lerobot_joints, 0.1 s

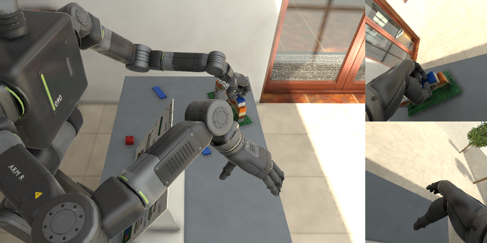R joints 86 37 -80 95 -124 78 -121, 567 -146 1095, 0 0 -100, 100 0 0, 96, tips 15 -12 123, 21 106 124, 4 106 125, -13 107 122, -28 104 102. L joints 28 37 -18 78 15 -66 42, 559 439 869, 4 3 -100, -85 -52 -5, 1, tips 17 -34 106, 19 -57 107, 6 -44 74, -10 -40 66, -21 -39 59. Torso joints 381. Base. Camera 478 -599 1688, -11 72 -69, 99 15 0
{"right_j1.pos": 86.4, "right_j2.pos": 36.9, "right_j3.pos": -79.9, "right_j4.pos": 95.1, "right_j5.pos": -123.7, "right_j6.pos": 78.1, "right_j7.pos": -121.4, "right_grip.pos": 100, "right_thumb_x.pos": 14.9, "right_thumb_y.pos": -12.1, "right_thumb_z.pos": 123.1, "right_index_x.pos": 21.1, "right_index_y.pos": 105.7, "right_index_z.pos": 124.2, "right_middle_x.pos": 4.0, "right_middle_y.pos": 106.3, "right_middle_z.pos": 125.3, "right_ring_x.pos": -12.5, "right_ring_y.pos": 106.7, "right_ring_z.pos": 121.6, "right_little_x.pos": -28.1, "right_little_y.pos": 104.4, "right_little_z.pos": 102.2, "left_j1.pos": 27.9, "left_j2.pos": 37.1, "left_j3.pos": -18.3, "left_j4.pos": 78.2, "left_j5.pos": 15.4, "left_j6.pos": -66.3, "left_j7.pos": 42.1, "left_grip.pos": 1, "left_thumb_x.pos": 17.5, "left_thumb_y.pos": -33.9, "left_thumb_z.pos": 106.1, "left_index_x.pos": 18.6, "left_index_y.pos": -56.9, "left_index_z.pos": 107.5, "left_middle_x.pos": 6.3, "left_middle_y.pos": -43.7, "left_middle_z.pos": 74.5, "left_ring_x.pos": -10.3, "left_ring_y.pos": -40.2, "left_ring_z.pos": 65.5, "left_little_x.pos": -21.5, "left_little_y.pos": -39.4, "left_little_z.pos": 59.1, "t1.pos": 381.3, "forward.pos": 0.0, "left.pos": 0.0, "turn_left.pos": 0.0}

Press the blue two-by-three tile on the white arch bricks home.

{"right_j1.pos": 86.4, "right_j2.pos": 36.9, "right_j3.pos": -79.9, "right_j4.pos": 94.9, "right_j5.pos": -123.7, "right_j6.pos": 78.1, "right_j7.pos": -121.4, "right_grip.pos": 100, "right_thumb_x.pos": 14.9, "right_thumb_y.pos": -12.0, "right_thumb_z.pos": 123.1, "right_index_x.pos": 21.1, "right_index_y.pos": 105.6, "right_index_z.pos": 124.3, "right_middle_x.pos": 3.9, "right_middle_y.pos": 106.3, "right_middle_z.pos": 125.3, "right_ring_x.pos": -12.6, "right_ring_y.pos": 106.7, "right_ring_z.pos": 121.6, "right_little_x.pos": -28.2, "right_little_y.pos": 104.3, "right_little_z.pos": 102.2, "left_j1.pos": 27.5, "left_j2.pos": 36.7, "left_j3.pos": -18.4, "left_j4.pos": 77.1, "left_j5.pos": 14.9, "left_j6.pos": -65.0, "left_j7.pos": 42.2, "left_grip.pos": 0, "left_thumb_x.pos": 17.6, "left_thumb_y.pos": -35.2, "left_thumb_z.pos": 105.9, "left_index_x.pos": 18.8, "left_index_y.pos": -56.4, "left_index_z.pos": 107.3, "left_middle_x.pos": 6.3, "left_middle_y.pos": -42.7, "left_middle_z.pos": 74.3, "left_ring_x.pos": -10.5, "left_ring_y.pos": -40.3, "left_ring_z.pos": 65.8, "left_little_x.pos": -21.3, "left_little_y.pos": -39.4, "left_little_z.pos": 59.1, "t1.pos": 381.3, "forward.pos": -0.2, "left.pos": -0.1, "turn_left.pos": 0.0}
